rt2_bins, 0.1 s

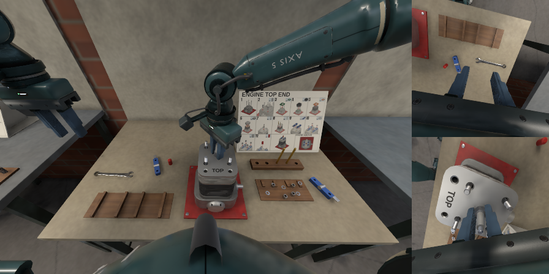R 393 -35 221, 1 0 -100, 82 58 1, 18. L 377 332 315, -1 -1 -100, 3 100 -1, 40. Base. Head 0 41. Camera 114 0 528, 75 0 -66, 0 -100 0

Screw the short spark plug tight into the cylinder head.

0 128 128 128 128 128 127 228 128 128 128 128 128 128 162 128 128 128 128 128
